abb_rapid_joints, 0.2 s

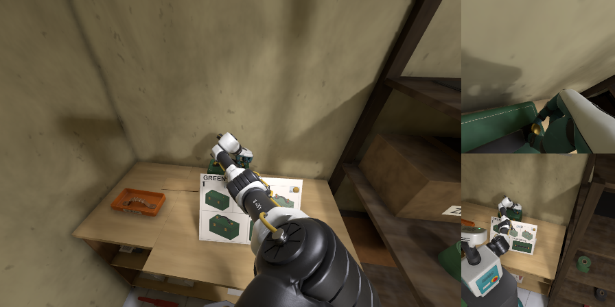R joints 43 38 32 -10 -75 83, 413 -709 945, 0 0 -100, -31 -95 0, 5, tips 15 33 124, 15 61 125, 7 45 63, -10 42 56, -22 41 51. Torso joints 451. Base. Head -54 37. Camera 42 -78 1568, 46 -65 -60, -81 -58 0
MoveAbsJ [42.5,38.4,32.1,-9.9,-75.5,83.3], vmax, fine, tool0;
g_MoveTo 5.2;
Set_thumb [14.5,32.5,124.4];
Set_index [15.5,60.5,125.3];
Set_middle [6.7,45.0,63.0];
Set_ring [-10.4,42.2,56.1];
Set_little [-21.8,41.4,51.2];
Set_torso [451.3];
Set_base [0.0,0.0,0.0];
Set_head [-54.5,36.7];

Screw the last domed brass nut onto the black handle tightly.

MoveAbsJ [41.2,38.7,34.0,-9.1,-75.5,82.4], vmax, fine, tool0;
g_MoveTo 0.0;
Set_index [15.5,61.1,125.4];
Set_middle [6.7,44.4,63.2];
Set_ring [-10.7,42.5,55.8];
Set_little [-21.4,41.3,51.1];
